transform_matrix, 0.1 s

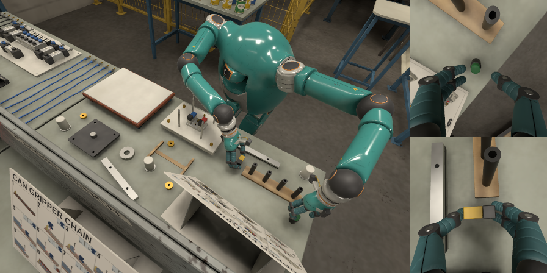R 402 316 26, -14 47 -87, 95 30 0, 44, tips 0 -30 145, 12 31 146, -12 31 146. L 417 609 76, 0 0 -100, -73 68 1, 46, tips 0 32 145, 12 -31 146, -12 -31 147. Base. Camera 862 527 765, -45 -42 -79, -75 66 8
right matrix: -0.262 0.955 -0.143 0.402 0.832 0.298 0.468 0.316 0.490 0.004 -0.872 0.026; gripper: 0.044; thumb: 0.000 -0.030 0.145; index: 0.012 0.031 0.146; middle: -0.012 0.031 0.146
left matrix: -0.682 -0.731 -0.005 0.417 -0.731 0.682 0.004 0.609 0.001 0.006 -1.000 0.076; gripper: 0.046; thumb: 0.000 0.032 0.145; index: 0.012 -0.031 0.146; middle: -0.012 -0.031 0.147
base: 0.000 0.000 0.000

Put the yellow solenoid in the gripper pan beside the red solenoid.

right matrix: -0.262 0.954 -0.143 0.403 0.831 0.298 0.469 0.315 0.490 0.004 -0.872 0.043; gripper: 0.029; thumb: 0.000 -0.005 0.136; index: 0.012 0.010 0.140; middle: -0.012 0.010 0.140
left matrix: -0.682 -0.731 -0.004 0.417 -0.731 0.682 0.004 0.609 0.000 0.006 -1.000 0.076
